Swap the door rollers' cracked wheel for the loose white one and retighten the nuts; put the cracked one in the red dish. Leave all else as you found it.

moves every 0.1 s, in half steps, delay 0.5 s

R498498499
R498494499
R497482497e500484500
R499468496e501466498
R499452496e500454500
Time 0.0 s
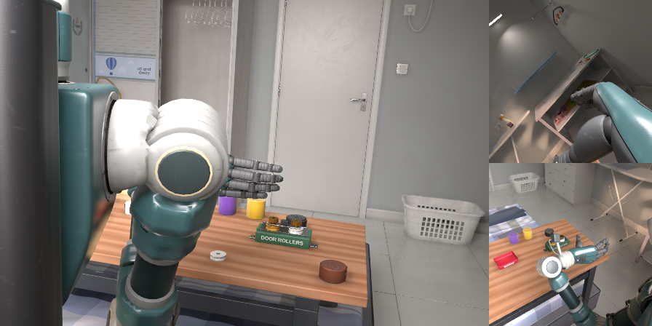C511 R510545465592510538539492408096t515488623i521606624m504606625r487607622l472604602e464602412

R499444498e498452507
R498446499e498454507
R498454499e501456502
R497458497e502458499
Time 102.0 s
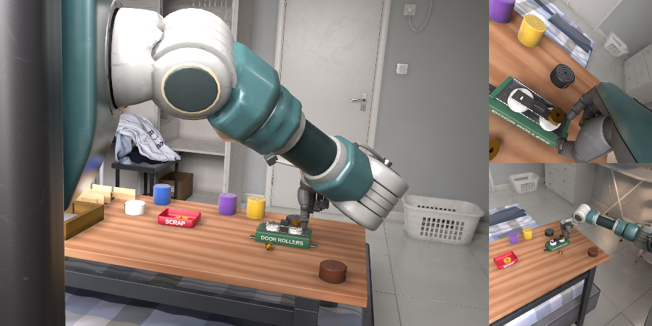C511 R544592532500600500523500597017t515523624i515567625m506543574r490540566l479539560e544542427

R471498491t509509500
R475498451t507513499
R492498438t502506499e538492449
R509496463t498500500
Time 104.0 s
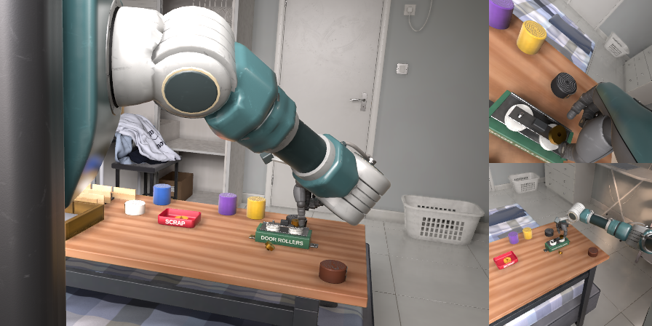C511 R540592534500600499523500597024t510518624i515570625m506543574r490540566l479539560e542543427

R522498490t497497500
R531500492
R533498483i499494499
R529498476i499491499
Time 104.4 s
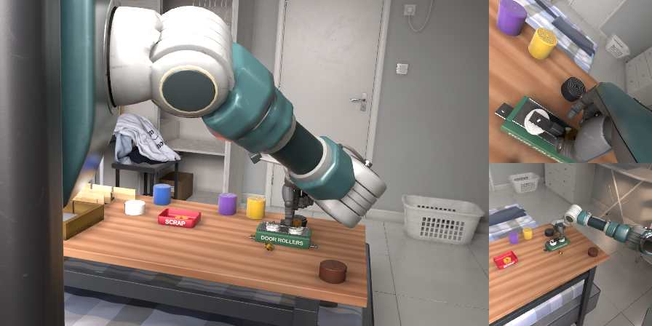C511 R533593529501600500523500597017t518525624i515570625m506543574r490540566l479539560e546544422

R522498507i500489499
R523498558i501491499
R508500568i500499500
R486502533i500502500
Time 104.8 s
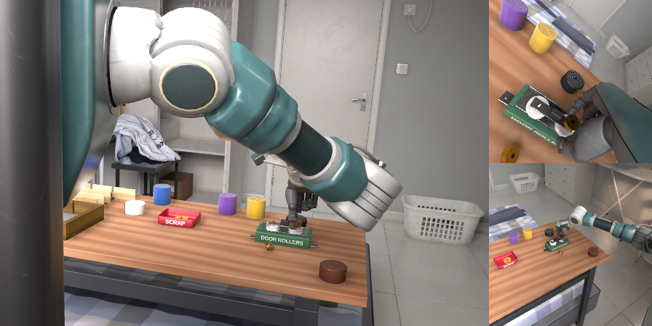C511 R538592527500600500522500597022t516523624i515578626m506543574r490540566l479539560e548542420

R473498501
R465496495i500502500
R464498503t505503500
R466498513t507506500
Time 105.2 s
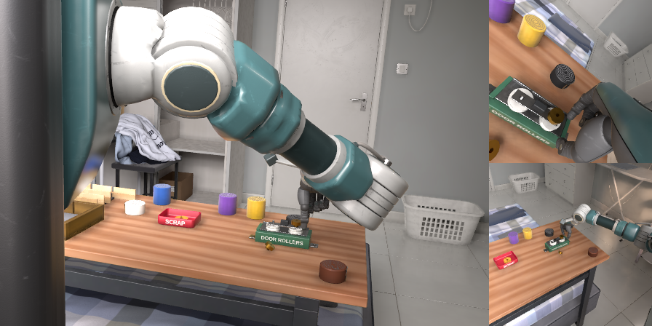C511 R544592532500600500523500597017t515523624i515567625m506543574r490540566l479539560e544542427

R471498491t508509500
R475498451t507513499e532498456
R492498438t502506500
R509496463t498500500
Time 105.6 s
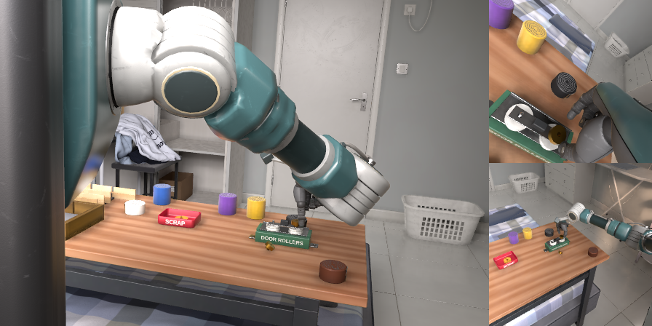C511 R539592534500600499523500597024t510518624i515570625m506543574r490540566l479539560e542543427

R520498489t497498500i500499500
R531500492i499495500
R535500485t499498500i499493500
R529500476i499490499
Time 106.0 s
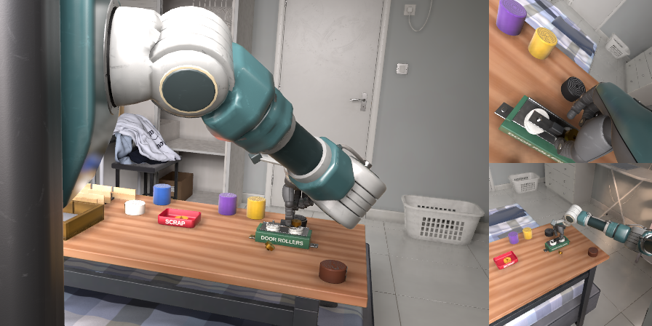C511 R533593530501600500523500597017t518525624i515570625m506543574r490540566l479539560e546543422

R518500491i500489498
R512498522i501491498
R507498533i501499500
R501498520i500502501
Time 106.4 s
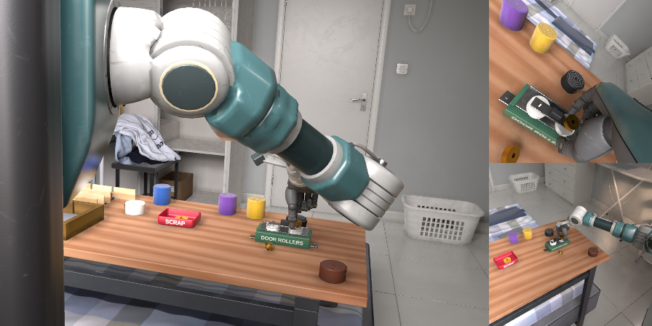C511 R538592527500600500522500597022t516524624i515578626m506543574r490540566l479539560e548541420

R501498502i500503501
hold
Ri500501500
hold
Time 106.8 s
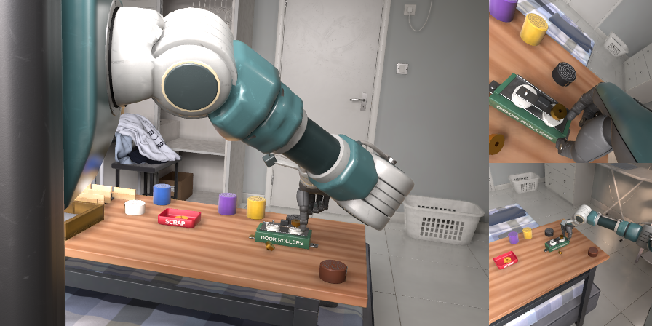C511 R542593528500600500523500597017t515523624i515567624m506543574r490540566l479539560e547541422

R499498504
R504500522
R505500534
R491500521
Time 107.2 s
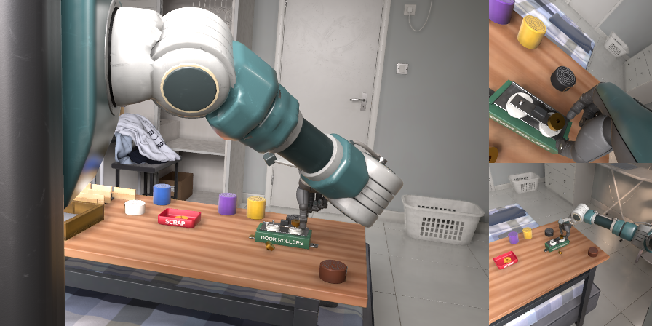C511 R543593529500600500523500597019t515523624i515570626m506543574r490540566l479539560e547541422

R478498502
R467498494t501501500
R463498499t504501500
R463498508
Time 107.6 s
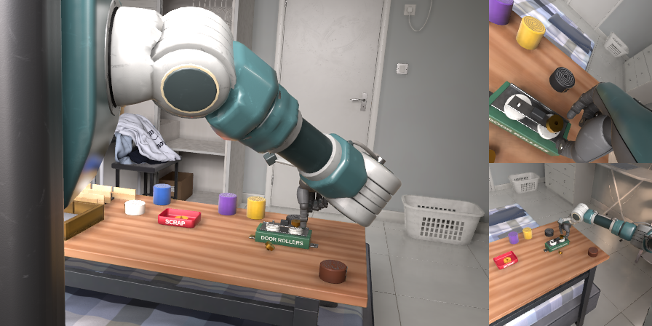C511 R543593532500600500523500597019t515523624i515570626m506543574r490540566l479539560e544542426

R464496503t511502501
R464496472t515504501
R467498447t518507501
R495498456t508505500
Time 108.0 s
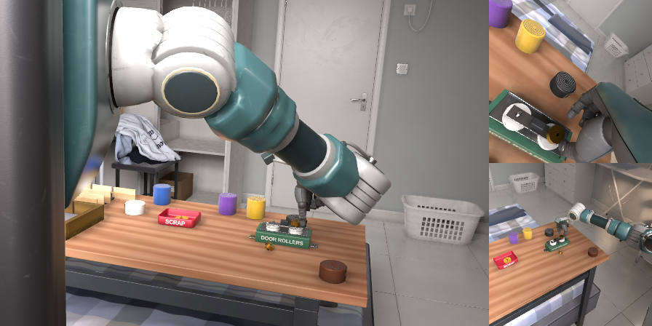C511 R541593534501600500523500597020t508522624i515570626m506543574r490540566l479539560e543543427

R518498481t498501500
R527500493t495499500
R534500489
R536498480i498497499
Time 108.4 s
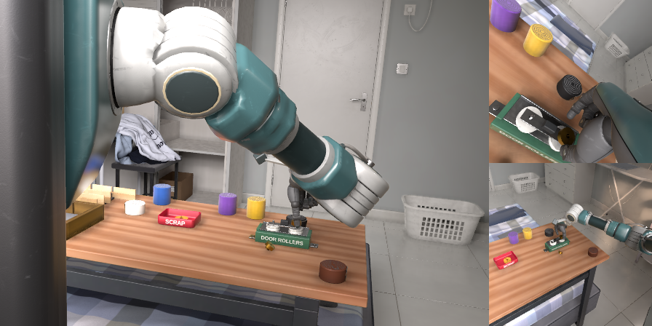C511 R534593531500600500522500598020t516522625i515570626m506543574r490540566l479539560e545544423

R537500484i498494499
R527500524i499491499
R516498562i500496500
R493498552i500499500
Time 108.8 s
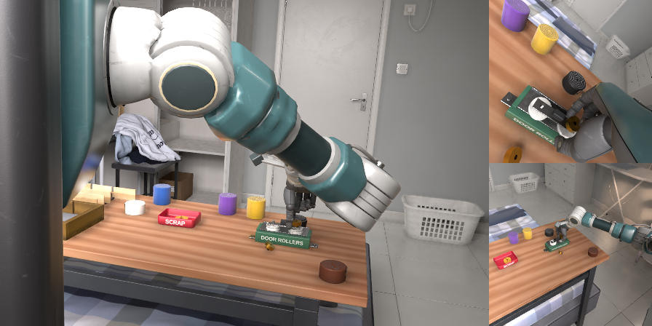C511 R535593528500600500522500598020t517524625i517574626m506543574r490540566l479539560e547543421

R475500515i500501500
R470498495
R467498498
R463498508t507500500
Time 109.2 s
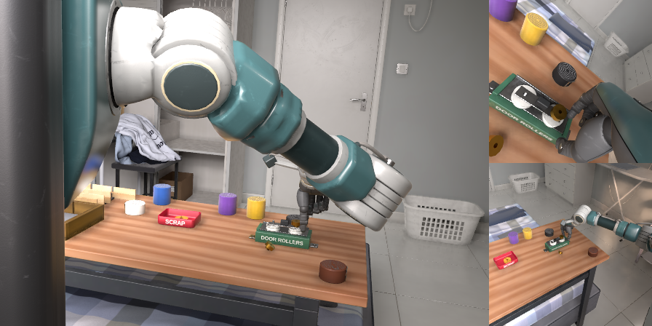C511 R544593529500600500523500597018t516523625i515569625m506543574r490540566l479539560e545542425

R460498504t511499500
R459498471t516500501
R463496446t520502501e532500455
R493496456t511504500
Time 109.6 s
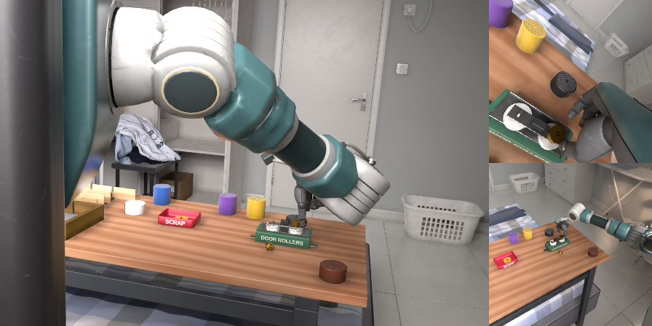C511 R541593534501600500523500597018t508524624i515570625m506543574r490540566l479539560e543543427

R518500481t499501500
R527502493t495500500
R534500487
R536498478t497500500
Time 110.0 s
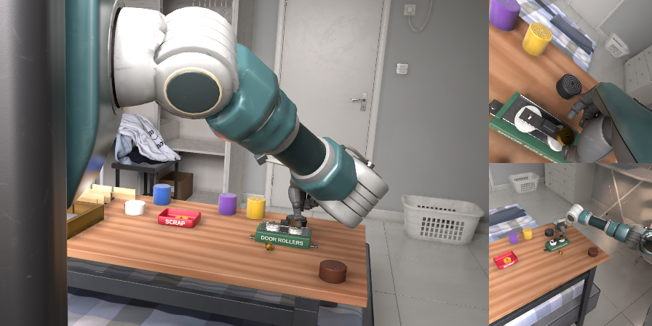C511 R534593531500600500522500597021t515521624i515570625m506543574r490540566l479539560e545544423

R536500478i498494499
R521500503i499490499
R506498530500496500500i500495499
R482498534500484500500i500499500
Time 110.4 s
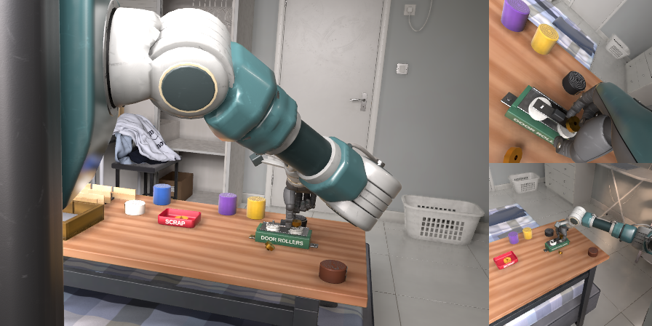C511 R535593528500600500522500598020t517523624i516574626m506543574r490540566l479539560e547542421

R468500519500466500500i501501500
R476498504500444500500i500502500e503482512
R491498496502428499500i500501500
R501494498502438499500
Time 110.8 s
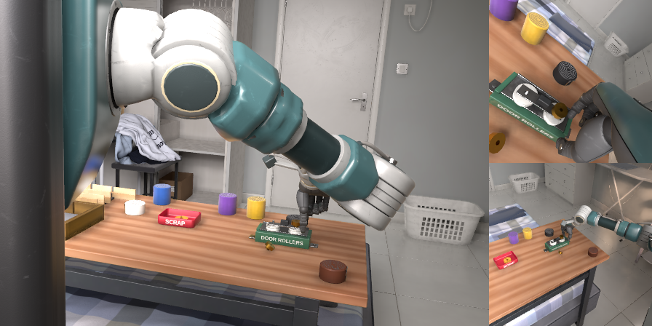C511 R543593527500600500523500597018t515523624i515569625m506543574r490540566l479539560e548541421

R499498498502468499500
R498498499502490499500
hold
hold
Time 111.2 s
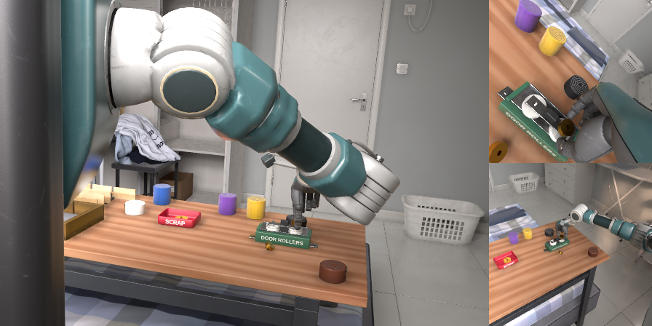C511 R538593531500600499492501600019t515523624i515570625m506543574r490540566l479539560e547539425

hold
Rt500505500i500496500
hold
Ri500496500
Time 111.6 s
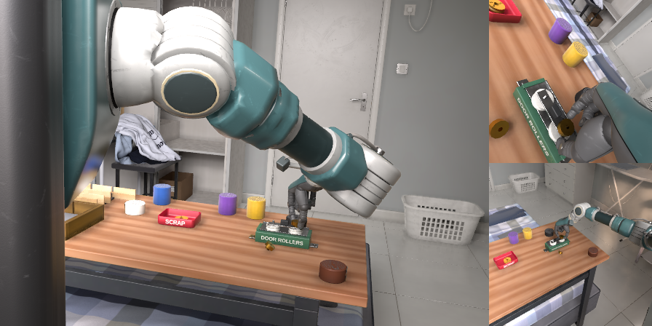C511 R538593531500600500471500596019t515523624i515570625m506543574r490540566l479539560e547539426

Rt500504500i500496500
Rt500499500i500496500
Ri500496500
Rt500507498i500494498l500500499
Rt502523493i503479493m500500497r500500498l500501498
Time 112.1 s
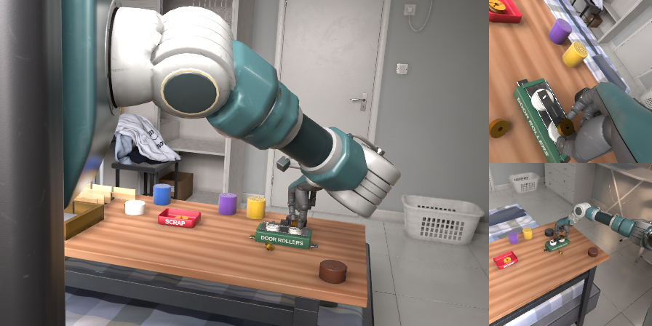C511 R538593531500600500471500596014t515527624i515568625m506543574r490540566l479539560e547539426

Rt504536485i506467484r500500497l501500497
Rt505539482i507464481m500500497l501501497
R495496497500512500500m500500497r500500497
R495496497500532500500i507464481m500500497r500500497l501500498
R495496497500548500500m500500497l500500498
R495496497500554500500m500500497r500500497l500500498
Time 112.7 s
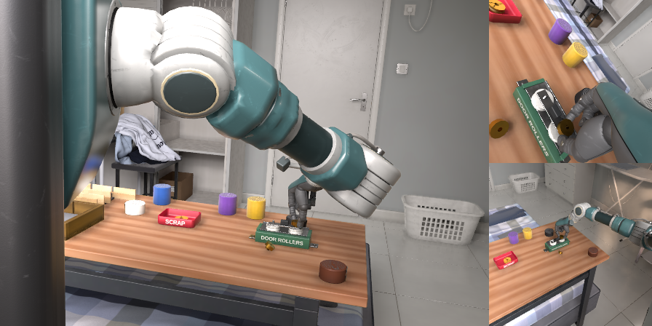C511 R538593531500600500471500596010t515529624i515564625m506543573r490540565l478539559e547539426

R498496499500554500500
R497496497500554500500t511534485i506467484m500500497r500501497l500501498
R497496497500556500500t514535484i506467483m500500497l500501498
R499496496500556500500t516537483i506466482r500501498l500501498
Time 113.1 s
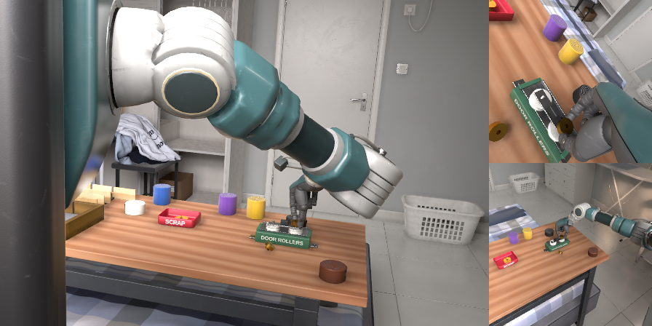C511 R538593531500600500485500599008t513531624i516563625m506543569r490540561l479540556e548539424

R499494496500544500500m500501498r500501498l500501498
R499494496500522500500t517537482
hold
Rt519537482m500501499r499502499
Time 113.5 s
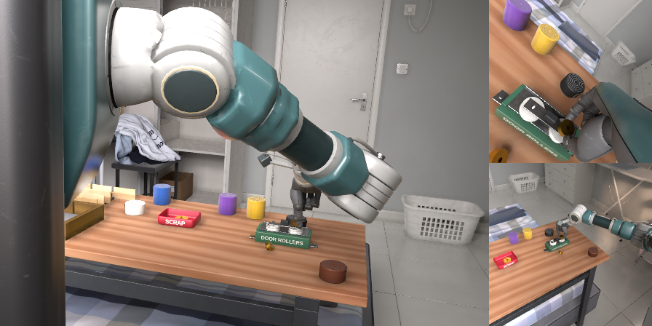C511 R538593531500600500524500597007t507531623i516562625m506544566r490541559l479540553e545542424

hold
Rt510520494i502481493r500501500
R498496499t499500500i500499500m500499501r501499500
Rt499499500i500501500
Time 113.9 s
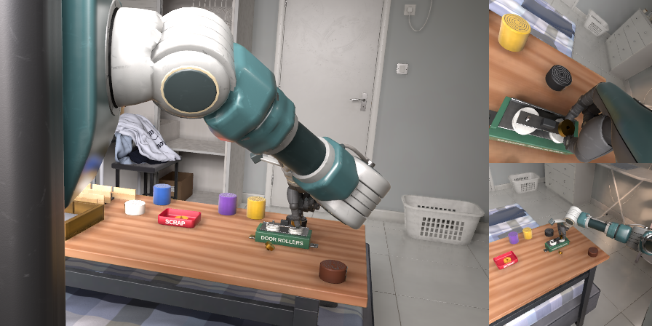C511 R538593531500600500547500588007t506531623i517562625m506544563r490542556l478541551e543544426

Rt499499500i500501500r500499500
Rt500499499i500502499
Rt500498500i500502500
Rt504491500i500509500m500500504r500499502l500499503
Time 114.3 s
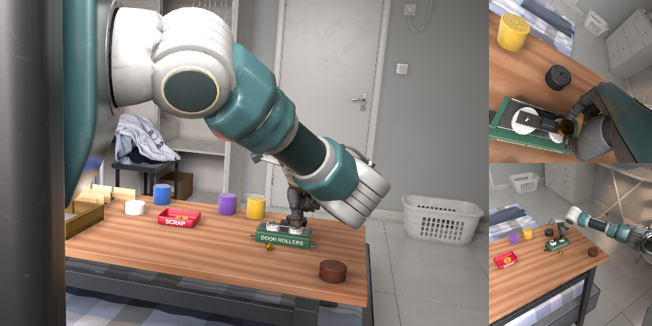C511 R538593531500600500547500588008t508531623i516562625m506545563r490543556l478542551e543544426

Rt506492501i499508501m500500506r500499506
Rt507495501i499505500m500499507l501498506
Rt505499501m500500506l500499504
R499486496m500500505r500500502l500500503
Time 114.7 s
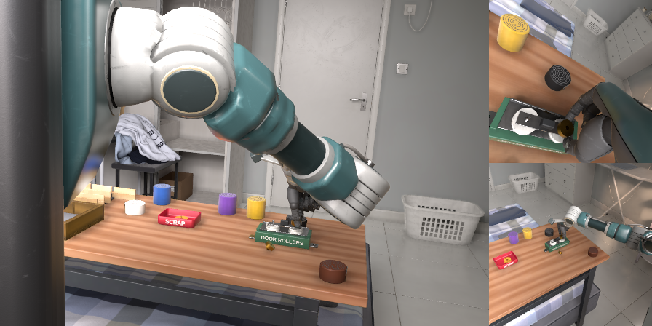C511 R538593531500600500547500588012t506528623i516565625m506544564r490542556l478542551e543544426

R497468497501498504500t502500500r500500502l500500502
R491456490503492510500
R479462476505486519500t501500500r500500502e530480473
R469474467507480525500r500500502l501500501
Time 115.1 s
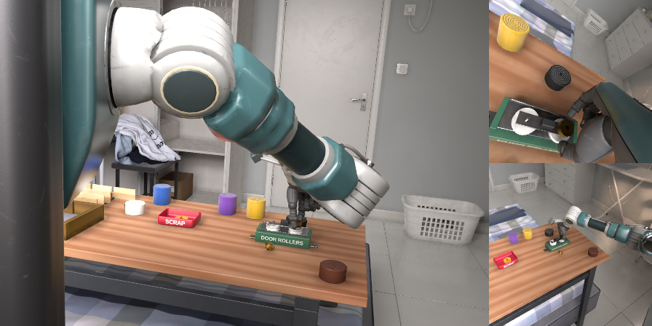C511 R538593531500600500547500588022t513521624i516572625m506543571r490541562l478539556e543544426

R463486462508478529500
R459496461508478529500r500500502l500500501
R459500461508480529500
R462510465508480529500
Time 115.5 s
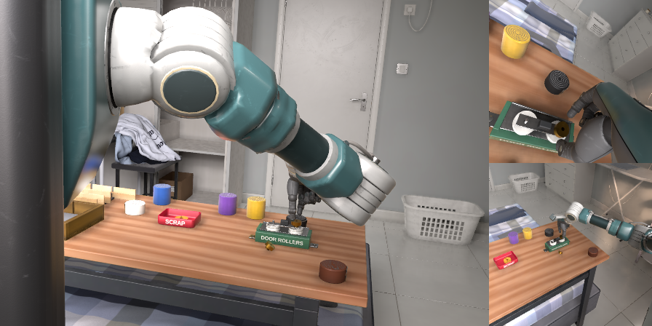C511 R536586529493600502542501591022t515521624i516572625m506544574r490541564l478539558e547541423

R469526469510480529500
R477540477507480527500
R490548486507480525500
R497544495506484523500
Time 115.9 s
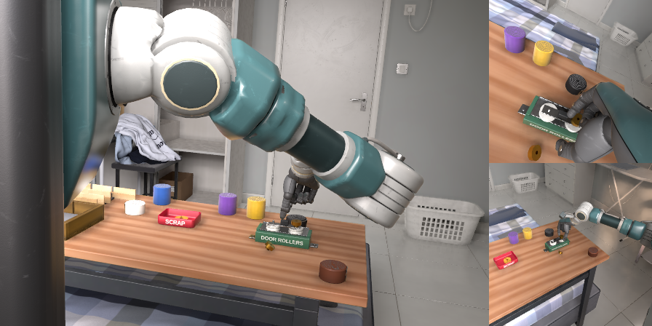C511 R527585521472596504528504596022t515521624i516572625m506544574r490541566l478539559e553539414

R499534496506488517500
R497520497505492511500
hold
hold
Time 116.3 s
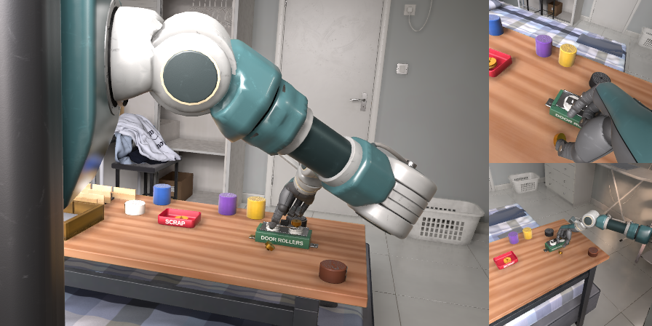C511 R522592517453588504513502599022t515521624i516572625m506544574r490541566l478539559e553542408

R499498498
hold
R499500496500504500500
R497504495500510500500
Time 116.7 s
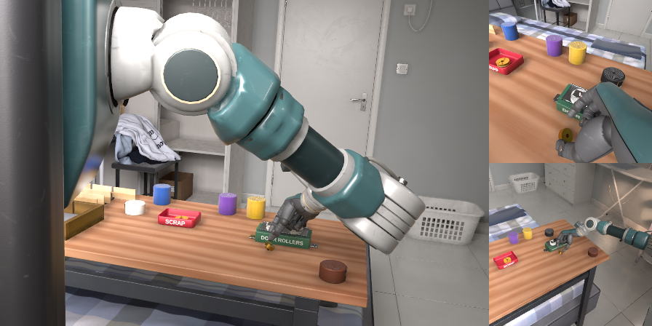C511 R522597516445583503506500600022t515521624i516572625m506544574r490541566l478539559e550546408

R498508494499512498500
R498508494499510498500
R499510496500506500500
R497510497
R498510499
